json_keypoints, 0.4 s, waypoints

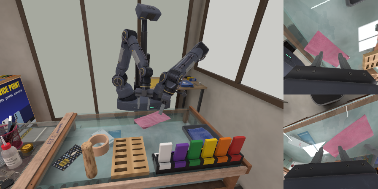R 388 -32 995, 29 -7 -95, 16 99 -3, 50. L 434 75 995, 2 -26 -96, 92 -38 12, 50. Base. Camera 1122 -107 1405, -91 8 -40, 8 100 2
{"right": {"points": [353.4, -22.9, 1109.3, 382.2, -66.6, 995.7, 393.7, 2.8, 993.7]}, "left": {"points": [432.0, 106.8, 1110.5, 466.2, 62.0, 998.8, 401.5, 88.6, 990.6]}, "base": [0.0, 0.0, 0.000]}

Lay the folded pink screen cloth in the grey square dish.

{"right": {"points": [355.5, -3.2, 1086.0, 400.4, -31.9, 972.9, 383.5, 36.4, 970.7]}, "left": {"points": [476.1, 80.5, 1085.6, 474.1, 26.6, 972.8, 427.0, 78.9, 970.6]}, "base": [0.0, 0.1, 0.000]}
